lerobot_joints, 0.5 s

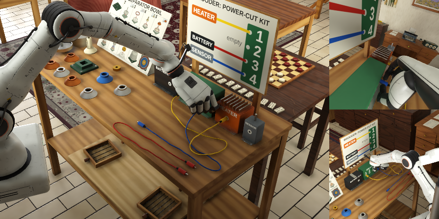R joints -16 43 83 -67 51 111, 807 95 36, 28 13 -95, 42 -91 0, 6, tips 26 48 154, 26 87 156, 9 63 92, -14 60 81, -32 59 73. Torso joints 506. Base. Camera 235 -1037 951, 27 76 -59, 94 -34 0
{"j1.pos": -16.2, "j2.pos": 42.8, "j3.pos": 83.3, "j4.pos": -67.0, "j5.pos": 51.4, "j6.pos": 110.8, "grip.pos": 4, "thumb_x.pos": 26.1, "thumb_y.pos": 48.2, "thumb_z.pos": 154.3, "index_x.pos": 26.2, "index_y.pos": 87.3, "index_z.pos": 156.4, "middle_x.pos": 9.3, "middle_y.pos": 63.0, "middle_z.pos": 92.2, "ring_x.pos": -14.3, "ring_y.pos": 60.4, "ring_z.pos": 80.6, "little_x.pos": -31.9, "little_y.pos": 59.0, "little_z.pos": 73.0, "t1.pos": 505.8, "forward.pos": 0.0, "left.pos": 0.0, "turn_left.pos": 0.0}

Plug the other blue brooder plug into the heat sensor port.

{"j1.pos": -14.4, "j2.pos": 37.3, "j3.pos": 83.6, "j4.pos": -56.2, "j5.pos": 52.8, "j6.pos": 91.7, "grip.pos": 8, "thumb_x.pos": 25.0, "thumb_y.pos": 44.6, "thumb_z.pos": 154.3, "index_x.pos": 25.3, "index_y.pos": 89.7, "index_z.pos": 156.1, "middle_x.pos": 8.3, "middle_y.pos": 61.8, "middle_z.pos": 104.4, "ring_x.pos": -14.3, "ring_y.pos": 55.6, "ring_z.pos": 90.9, "little_x.pos": -30.7, "little_y.pos": 57.2, "little_z.pos": 82.5, "t1.pos": 505.8, "forward.pos": 0.0, "left.pos": 0.0, "turn_left.pos": 0.0}
